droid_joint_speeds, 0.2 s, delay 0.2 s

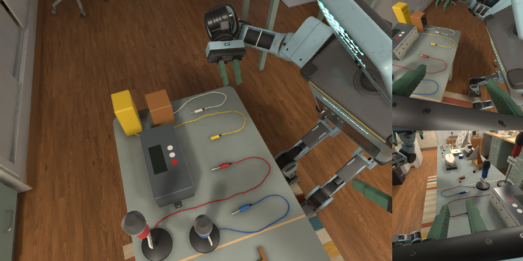R joints 75 72 -3 124 -55 65 -28, 429 -244 243, 34 86 -37, 94 -31 14, 30. L joints 110 50 -22 114 -47 92 -22, 372 183 296, -8 -83 -55, -98 17 -11, 110. Torso joints 295. Camera 777 170 783, -25 -49 -83, -85 52 -5

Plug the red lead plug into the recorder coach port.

[1.00, -0.43, -0.79, -0.09, -0.36, 0.44, 1.09, 0.72, 0.02, -0.01, -0.01, 0.00, 0.00, 0.00, 0.01, 0.00, -0.002]
